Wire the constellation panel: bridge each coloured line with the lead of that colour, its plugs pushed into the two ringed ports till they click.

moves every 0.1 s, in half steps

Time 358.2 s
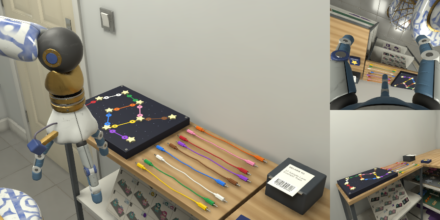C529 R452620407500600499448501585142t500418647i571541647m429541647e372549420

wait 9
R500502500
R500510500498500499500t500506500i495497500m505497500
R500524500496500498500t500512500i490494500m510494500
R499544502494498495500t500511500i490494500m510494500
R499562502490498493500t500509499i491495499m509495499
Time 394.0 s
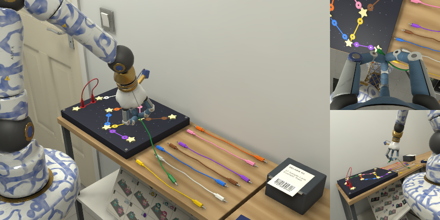C529 R472662526512594533549523416001t500493630i509503632m492504633e405550482

R456472587468482469500
R452484591467480471500e451510556
R449492592467480471500e433522590
R450496595466482472500e424534603
R455498594463482475500
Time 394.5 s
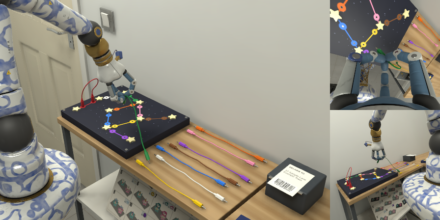C529 R460656552537593506565479427001t500493630i509503633m492504633e391554497

R470506595466484479500
R483514597469484482500m510495493
R502524598472486484500
R519530599474488488500t500504497i489496492m511495492
R528534600476490489500t500505497i488495491m512494491
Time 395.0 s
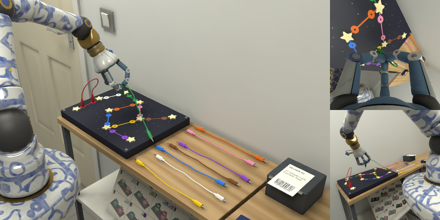C529 R458660578552584485568449447001t500493630i509503633m492504633e382574527

R530534600477490490500
R528534593479492492500
R526532582485494494500
R522530561492494497500
R516528542497496498500
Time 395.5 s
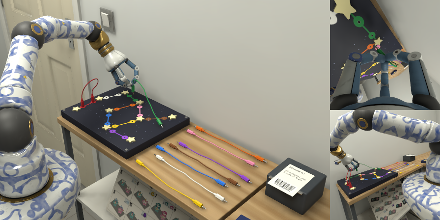C529 R465668601558577474567436462001t500493630i509503633m492504633e393601546

R510522520
R504516508
R502506501
R500502500
hold
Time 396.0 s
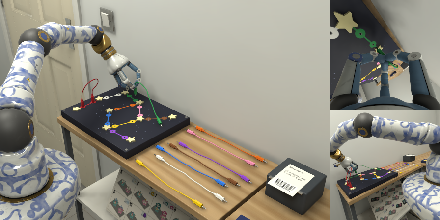C529 R466672603559576474567436462001t500493630i509503633m492504633e395606548

hold
hold
hold
hold
hold
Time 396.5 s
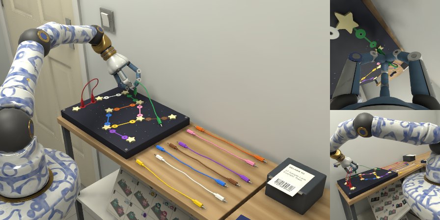C529 R466672603559576474567436462001t500493630i509503633m492504633e395606548

R500502497501500498500
R499506494502500497500
R499508494
R500512497
R500512500
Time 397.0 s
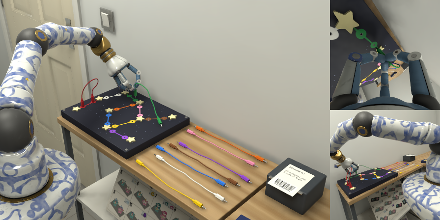C529 R466674603560576475566435462001t500493630i509503633m492504633e393606548

R500510500
R500508500
R500508500
R500506500
hold
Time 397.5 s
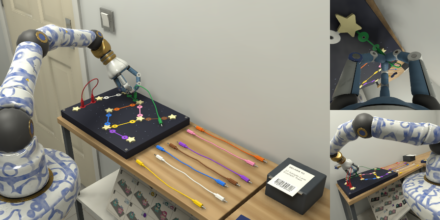C529 R466676603560576475566435462001t500493630i509503633m492504633e393607548

hold
hold
R500506500504500511500
R501510498509500524500
R502514497511500528500
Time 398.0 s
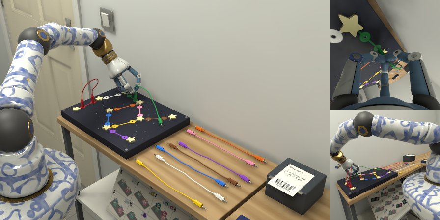C529 R465677603554581477571442460001t500493630i509504633m492504633e396604547

R500514500511500526500
R499518502507500518500
R502522501
R500524500
R501524498
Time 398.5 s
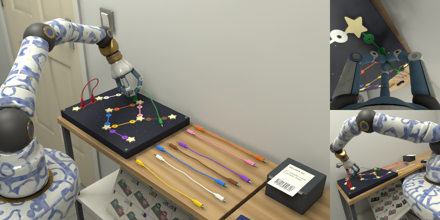C529 R465680603544588482577453457001t500494630i510505633m492505632e400601546

R501516498
R501512498
R501504498
R501496498
R501494498
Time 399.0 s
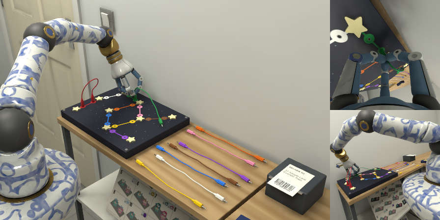C529 R465680603543588482577453457001t500493630i510504633m492504633e400601546

hold
hold
R500496500
hold
hold
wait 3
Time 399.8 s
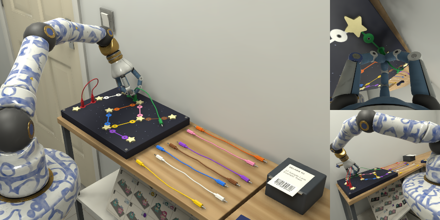C529 R465679603543588482577453457001t500493631i509503633m492503633e400601546

hold
hold
hold
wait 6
Ri488495491m511495491
R500494500t500497499i496500495m504499495
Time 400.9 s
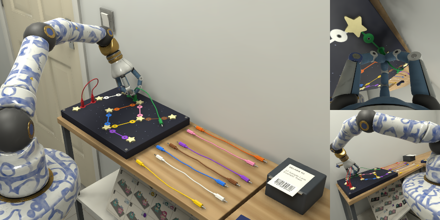C529 R465679603543588482577453457001t500493631i509503633m492503633e400601546

R497490500t500486503i508507499m491506499
R493484502t500480503i514511500m485511500
R486474505t500483502i516510501m483511501
R485462506496494502500i510506501m490507501
R490446500486480505500
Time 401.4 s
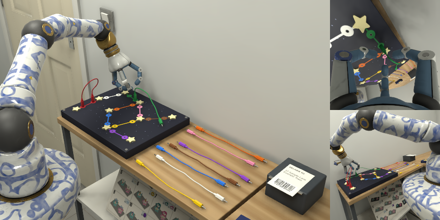C529 R463672604543588481579453461038t500473633i524513632m476514632e399599545

R500432487477466511500
R513422472466448519500
R528420459455432524500
R541434445453422527500
R548452431450420530500
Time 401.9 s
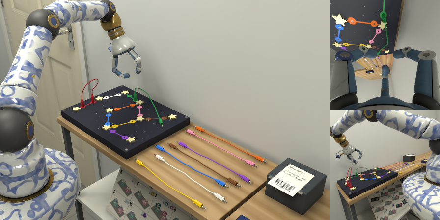C529 R467655595539588474592465519039t500472633i524514632m476514633e406589539

R556472422451420533500
R562488417451418536500
R564498413453418537500
R560506415454420538500
R551524428455420541500
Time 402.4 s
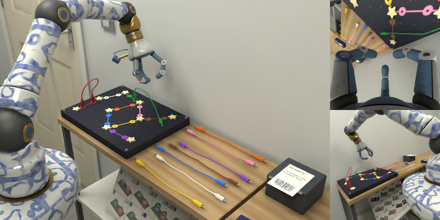C529 R483652573534586463554514583039t500472633i524514632m476514633e417580530

R541544445455420544500
R526568465458424546500
R514584481462428544500
R507584490470440537500
R503572492477456528500
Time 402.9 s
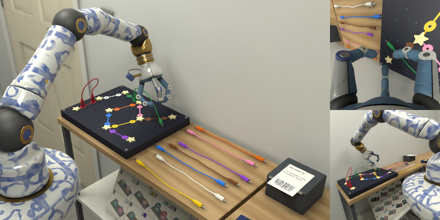C529 R489671563528583452476554580039t500472633i524514632m476514633e427587532

R503550492485474516500
R504528495494488508500
R501510498
hold
hold
hold
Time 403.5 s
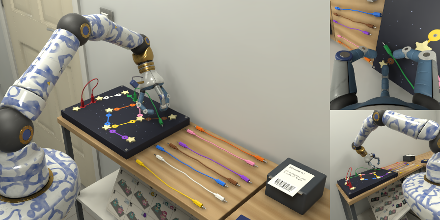C529 R490677562528582451466556575039t500472633i524514632m476514633e430591533

R502506494502502501500t500504500i498499500m502498500
R504514488500506503500t500506500i496498500m504497500
R506520489500506503500
R505524494500504503500t500504500i496498500m504497500
R501524496502502501500i496498500m504498500
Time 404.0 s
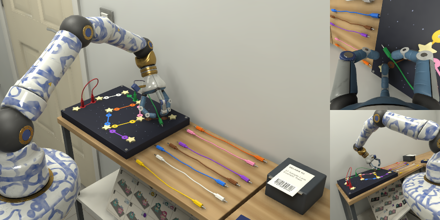C529 R491680560525583450468556577031t500478633i521512632m480512633e432593533

R500522497502502501500t500502500i496498500m504498500
R500514500t500503500i496498500m504498500
R500508500t500504500i496497500m504498500
R500506500t500504500i496497500m504498500
R500506500t500504499i496497500m504498500
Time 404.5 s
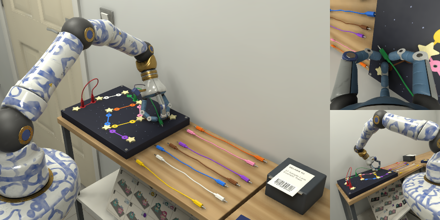C529 R490684560524584451468555577018t500483633i515508632m486508632e432594534

Rt500504500i496498500m504498501
Rt500504500i496498500m503499501
Rt500504500i496498500m504498501
Rt500504500i496498500m504498500
R501494498t500499500i500500499m505498500
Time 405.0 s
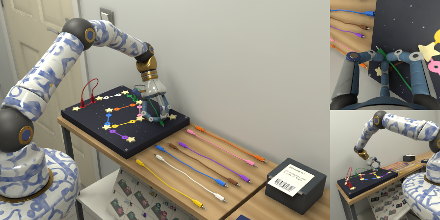C529 R491685560523584450468555577007t500488633i511506633m491505633e432595534

R500486497t500502498i496497496m504498496
R500478497t500504496i492496493m507496493
R500470500t500506496i491495494m507496493
R500468500t500504498m507497495
R501468498
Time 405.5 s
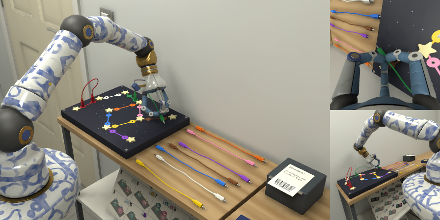C529 R491679560523584451468555577002t500492630i509504632m492503632e432591532

R501472498
R500478500
Ri492497495
hold
hold
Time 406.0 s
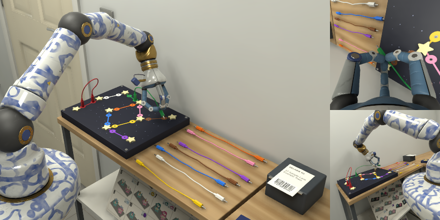C529 R491674560523584450468555577002t500492630i509504632m492503632e431590531

R496486505505506494500
R490470513509516484500t500503499
R481446526517528473500e460470497
R475428537526538465500m508497494e449462495
R467414548537548457500t500504498i490496493m510496493
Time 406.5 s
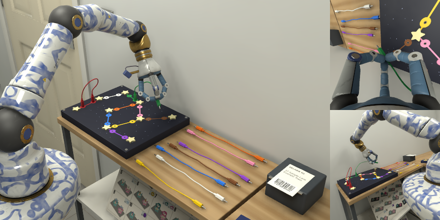C529 R487664565530585456493548588002t500492630i509504632m492503632e424584531

R463412557542556454500i489495492m511496492
R453426570546560455500t500505497m511495492
R445448581551562455500
R438476593554562458500
R435496601556562462500
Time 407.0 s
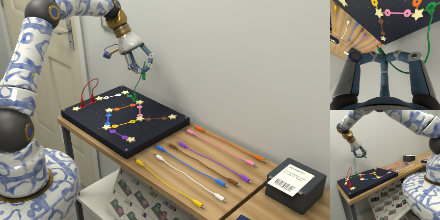C529 R475647586546584473554497584001t500493630i509504632m492503632e408580532

R438520596559560464500
R444542585561558468500
R453566570563554472500
R464584555561550475500
R474584538552542481500
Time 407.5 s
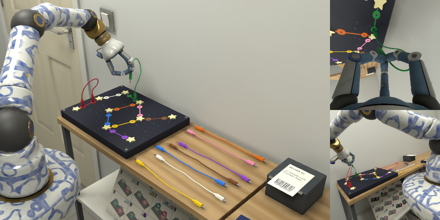C529 R462658607559580489577448537001t500493630i509504632m492503633e394591541

R482574524540530487500
R492552511526518492500
R498532503512508497500
R500514500506504499500
R500504500
